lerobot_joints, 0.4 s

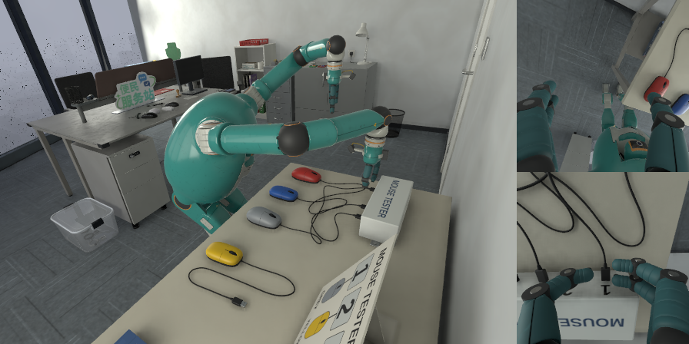R joints 124 55 -84 73 102 -91 -28, 618 -171 57, -3 -2 -100, 30 95 -3, 23, tips 0 -21 129, 12 20 131, -12 19 130. L joints 151 71 -90 98 -59 99 -30, 480 165 237, 0 0 -100, 0 -100 0, 126, tips 0 75 145, 12 -74 147, -12 -74 147. Torso joints 333. Base. Camera 506 -1055 589, -26 83 -48, 96 26 -8
{"right_j1.pos": 124.2, "right_j2.pos": 55.1, "right_j3.pos": -84.4, "right_j4.pos": 72.8, "right_j5.pos": 101.9, "right_j6.pos": -90.7, "right_j7.pos": -27.8, "right_grip.pos": 18, "right_thumb_x.pos": 0.0, "right_thumb_y.pos": -20.8, "right_thumb_z.pos": 129.4, "right_index_x.pos": 11.5, "right_index_y.pos": 19.6, "right_index_z.pos": 130.8, "right_middle_x.pos": -11.5, "right_middle_y.pos": 19.2, "right_middle_z.pos": 130.1, "left_j1.pos": 151.2, "left_j2.pos": 70.5, "left_j3.pos": -89.6, "left_j4.pos": 98.1, "left_j5.pos": -58.6, "left_j6.pos": 99.4, "left_j7.pos": -29.6, "left_grip.pos": 100, "left_thumb_x.pos": 0.0, "left_thumb_y.pos": 75.1, "left_thumb_z.pos": 145.4, "left_index_x.pos": 11.5, "left_index_y.pos": -74.0, "left_index_z.pos": 146.6, "left_middle_x.pos": -11.5, "left_middle_y.pos": -74.0, "left_middle_z.pos": 146.6, "t1.pos": 332.7, "forward.pos": 0.0, "left.pos": 0.0, "turn_left.pos": 0.0}

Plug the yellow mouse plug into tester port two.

{"right_j1.pos": 124.8, "right_j2.pos": 69.6, "right_j3.pos": -83.8, "right_j4.pos": 88.6, "right_j5.pos": 103.8, "right_j6.pos": -91.9, "right_j7.pos": -26.2, "right_grip.pos": 18, "right_thumb_x.pos": 0.0, "right_thumb_y.pos": -21.5, "right_thumb_z.pos": 129.3, "right_index_x.pos": 11.5, "right_index_y.pos": 19.8, "right_index_z.pos": 130.2, "right_middle_x.pos": -11.5, "right_middle_y.pos": 19.0, "right_middle_z.pos": 130.2, "left_j1.pos": 150.8, "left_j2.pos": 70.6, "left_j3.pos": -89.7, "left_j4.pos": 98.3, "left_j5.pos": -58.7, "left_j6.pos": 99.0, "left_j7.pos": -29.7, "left_grip.pos": 100, "left_thumb_x.pos": 0.0, "left_thumb_y.pos": 75.1, "left_thumb_z.pos": 145.4, "left_index_x.pos": 11.5, "left_index_y.pos": -74.0, "left_index_z.pos": 146.6, "left_middle_x.pos": -11.5, "left_middle_y.pos": -74.0, "left_middle_z.pos": 146.6, "t1.pos": 335.2, "forward.pos": -0.1, "left.pos": 0.0, "turn_left.pos": 0.0}
